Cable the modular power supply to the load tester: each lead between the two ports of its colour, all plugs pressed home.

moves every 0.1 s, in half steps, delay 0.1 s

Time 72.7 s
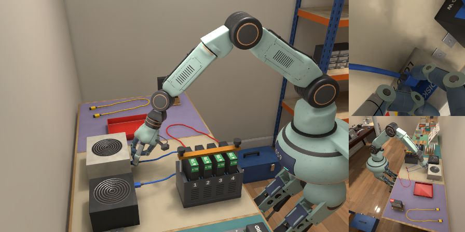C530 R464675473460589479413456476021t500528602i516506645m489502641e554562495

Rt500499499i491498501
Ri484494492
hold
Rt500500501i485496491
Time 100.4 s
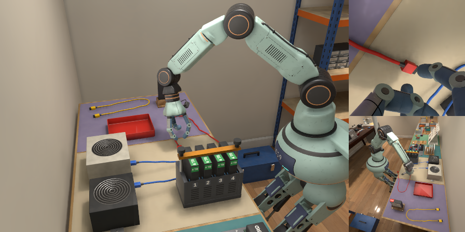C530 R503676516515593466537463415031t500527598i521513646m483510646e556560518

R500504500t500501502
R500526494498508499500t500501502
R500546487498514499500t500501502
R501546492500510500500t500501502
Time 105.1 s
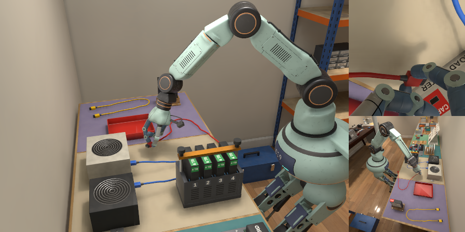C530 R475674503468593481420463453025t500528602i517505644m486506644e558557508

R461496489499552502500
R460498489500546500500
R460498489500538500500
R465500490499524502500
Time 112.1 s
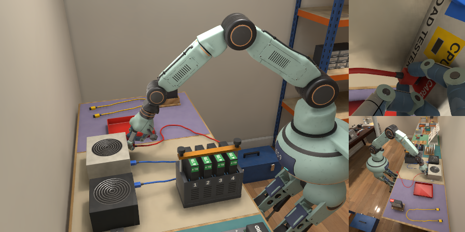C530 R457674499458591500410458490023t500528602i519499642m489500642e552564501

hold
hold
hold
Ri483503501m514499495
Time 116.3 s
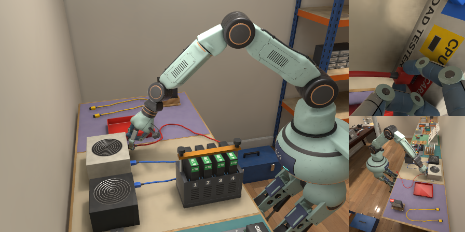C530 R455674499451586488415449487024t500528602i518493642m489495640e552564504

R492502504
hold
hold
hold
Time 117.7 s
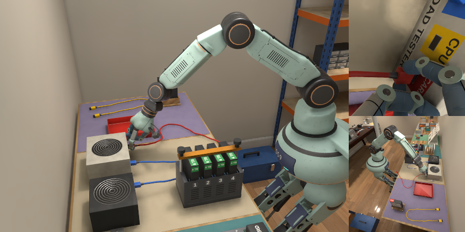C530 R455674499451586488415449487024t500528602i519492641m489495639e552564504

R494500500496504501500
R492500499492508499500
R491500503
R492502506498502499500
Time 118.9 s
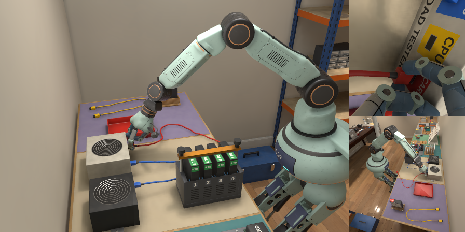C530 R455674499451586486414450492025t500528602i518492641m488493638e552565504

hold
hold
R491502501
R489502501
R491502497
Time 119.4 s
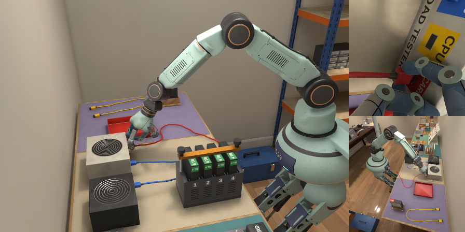C530 R455674499451586486414450492025t500528602i518491641m489493638e552565505

R492502493
R494502494
R493502496
R492502499
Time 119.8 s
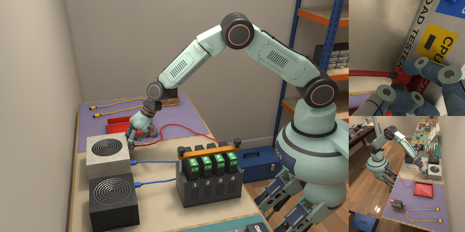C530 R455674498451586486414450492026t500528602i518491641m488492638e552565504

R492502504
R492502504
hold
hold
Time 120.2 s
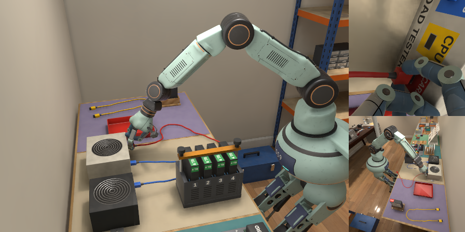C530 R454674499451586486414450492026t500528602i518491641m489493638e551565505

Ri473504488m523501485
Ri472503486m524500483
hold
Rt500499496i473504488
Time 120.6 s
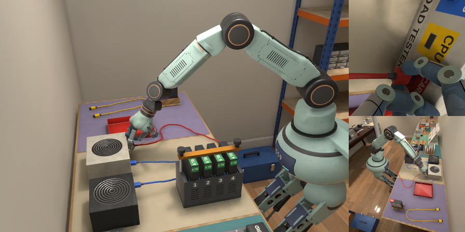C530 R454674499451586486414450492025t500528602i517490639m488493638e551565505

Rt500496497i473505489
R494502500t500497496
Rt500500501i473506489
hold
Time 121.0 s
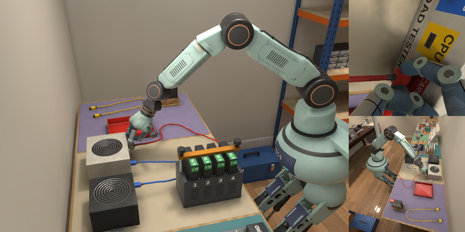C530 R454674499451586486414450492024t500526599i517490639m488493637e551565505

hold
R490502499497508501500
R487502496497514501500
R490502492
R492502491500504500500
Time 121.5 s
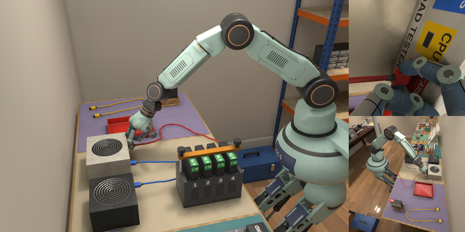C530 R454674499450586488414450497025t500527600i517489639m487492637e551565504

hold
hold
R492502499
R491502501
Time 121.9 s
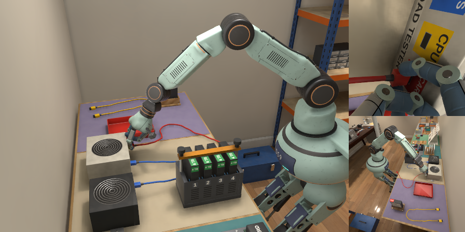C530 R454674498450586488413450498026t500527600i516488638m486492637e551565504

R491502501
R491502501
hold
hold
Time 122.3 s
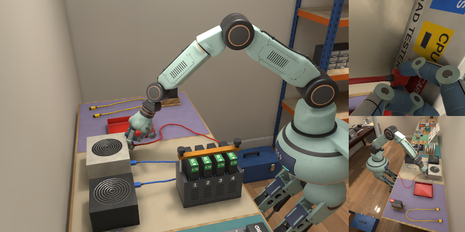C530 R454674498451586488413450498026t500527600i516488638m487492637e551565504

R487502500
R486502497
R487502496
R488502492t500499496
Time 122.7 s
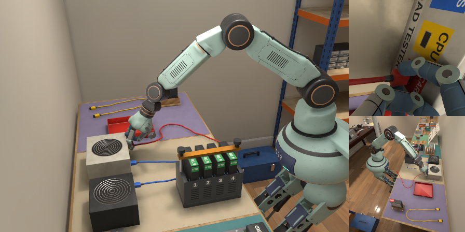C530 R453674498451586488413450498026t500527599i516487638m487492637e551566504

Rt500498494
Rt500498494
R488504498t500501502
R487504502t500502506
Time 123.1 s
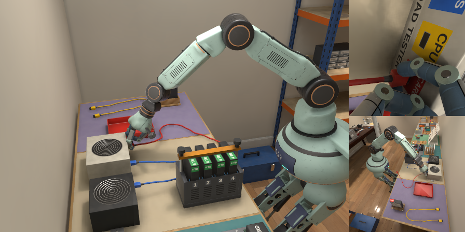C530 R453674498450586488414450498025t500525593i515487638m486491637e551566504

hold
hold
hold
R489504496t500501505
R489506494t500499500
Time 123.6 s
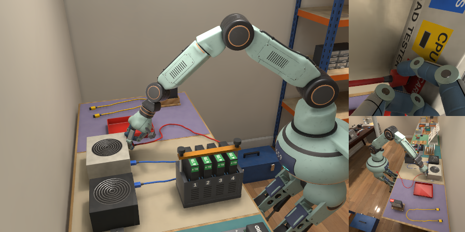C530 R453674498450586488414450498027t500527599i515486637m486491637e551566504

R487506496t500497496
R485506495t500495498
R486506491t500497498
R487506489t500502503
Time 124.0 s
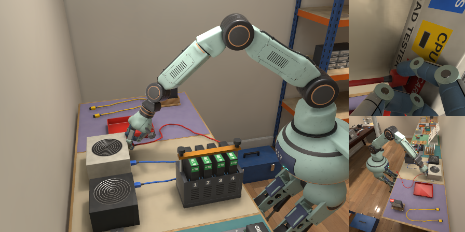C530 R453674498450586488414449498025t500524596i515486637m486491636e551566504

R489506490
hold
R487506494
R486506497t500502505
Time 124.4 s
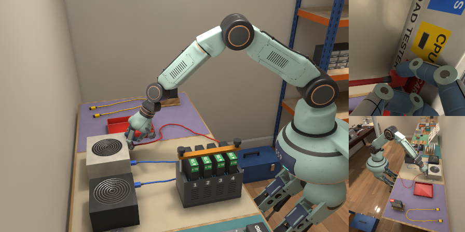C530 R453674498450586488414449498027t500527599i514486637m485490637e551566504

hold
R486506497t500500501
Rt500497497
Rt500495499
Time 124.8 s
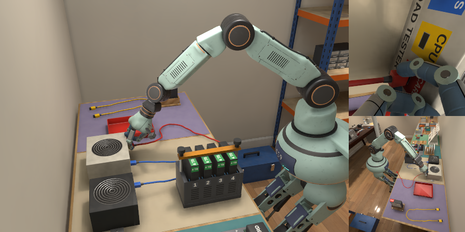C530 R453674498449585488414449498027t500528598i514486637m485491637e551566504

R488506498t500495498
R498506499
R508504503
R508504503
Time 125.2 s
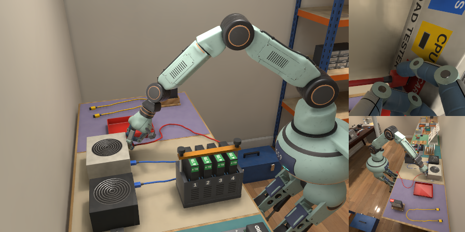C530 R454674498450586488414449498023t500523596i515488638m486492637e552565504

hold
hold
hold
Rt500506507i494504498m506501497
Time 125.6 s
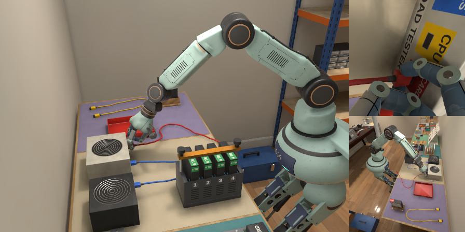C530 R454674498450586488414450498020t500522596i516490639m487495638e552565504

Rt500505504i510508498m488508499
Ri510509498m490508498
Rt500502501i509509498m490508498
Ri511511500m486509501
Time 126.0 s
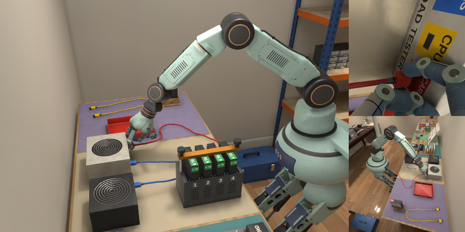C530 R455675499450586488414450498030t500527600i520493635m479501636e552565504

Rt500501502i515514504m491504503
Ri520518508m495501503
Ri520520508m500499502
Ri519522508
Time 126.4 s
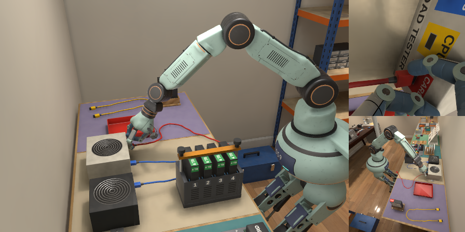C530 R455675499450586488414450497042t500529602i527496635m470506639e552565504

Ri516523508
Ri512523507
Ri509523507
R491500495i506524507
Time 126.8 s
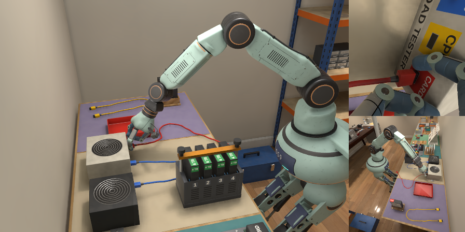C530 R456675499450586487414449497043t500529603i531499639m471505639e552564504

R499502497504498495500i504524507
R508502501509492492500i504524507
R514504503509488491500i506520506
R516502503509486491500i506510503
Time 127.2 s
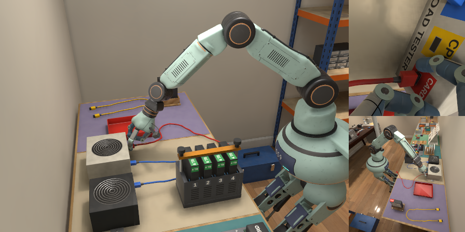C530 R457675499453588488413452489043t500528603i529510644m471505639e552564504

R518502504509486491500i507496498
R518504504509490492500i502481493m501500501
R512502502i493489497m504503504
Ri489500502m506505506
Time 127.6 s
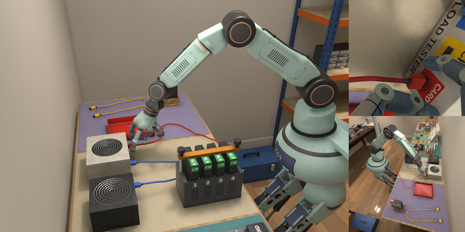C530 R461675500459591489412458478046t500529603i535505642m471505640e553563504

R502500501500500500500i489507504m506505505
Ri492506503m505504503
Ri495504502
Ri497502501m502501501
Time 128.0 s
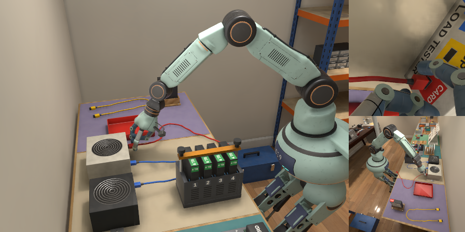C530 R462675500459591489412458478037t500529603i524511646m477512646e553563504

R503502503500498500500
R508502507500496500500
R506500506
hold
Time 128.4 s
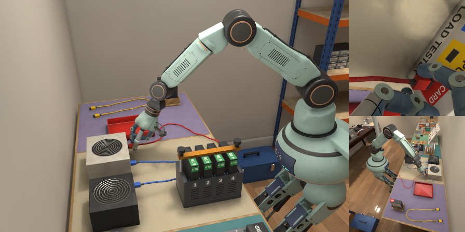C530 R463676501459591489412458477036t500529603i522512647m478512646e554562505

hold
hold
Ri491495500m508496500
Ri489494500m512494500
hold
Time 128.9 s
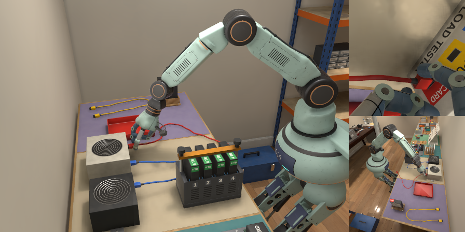C530 R463676501459591489412458476031t500529603i518510647m481511647e554562505

hold
Ri493497499
Ri492498499m503498499
Ri491498499m504497499
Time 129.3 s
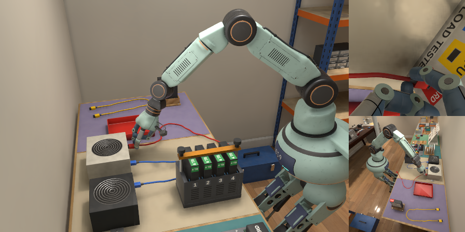C530 R463676501459591489412458476020t500528603i511505647m488507647e554562505

Ri492499498m506496498
Ri493500497m507496497
Ri495502495m509496495
Ri498505496m510496494
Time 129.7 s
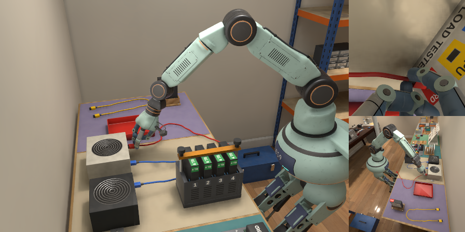C530 R463676501459591489412458476018t500528603i509504648m488506648e554562505

hold
hold
hold
R496500499
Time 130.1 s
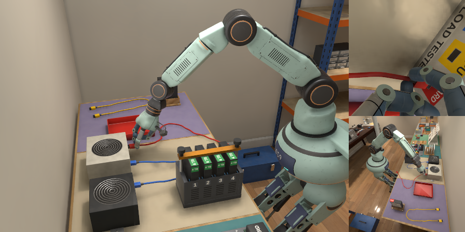C530 R463676501459591489412458476019t500529602i512505645m491505646e554562505

R492500499499500502500
R488500498
R488500498501500503500i497502503m498502502
Ri494505503m496505503
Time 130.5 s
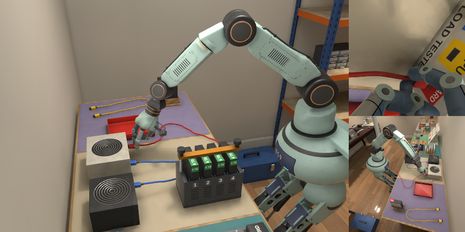C530 R462676501459590489413457476017t500529603i512503644m491503645e553563505

R494500498499500502500i490507502m495509504
Ri491514503m497512504
Ri493518502m500513502
R492498499i497522501m504513501
